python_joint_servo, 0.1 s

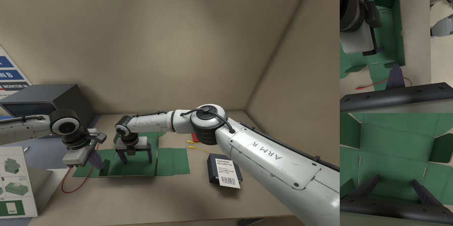R joints 82 -13 -111 51 96 -70 72, 485 91 15, 0 0 -100, -13 -99 0, 119. L joints 100 48 -115 106 92 -71 -41, 442 235 97, 0 -1 -100, -99 12 0, 0. Torso joints 396. Base. Camera 152 -17 577, 77 -14 -62, -18 -98 0
right.servo_j([1.429, -0.222, -1.934, 0.888, 1.674, -1.227, 1.249])
right.gripper.move(0.119)
left.servo_j([1.740, 0.846, -2.002, 1.849, 1.603, -1.245, -0.723])
left.gripper.move(0.000)
torso.move(0.396)
base.move(0.000, 0.000, 0.000)

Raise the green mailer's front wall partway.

right.servo_j([1.412, -0.226, -1.941, 0.873, 1.672, -1.220, 1.235])
right.gripper.move(0.120)
left.servo_j([1.725, 0.835, -2.005, 1.823, 1.598, -1.235, -0.736])
torso.move(0.395)
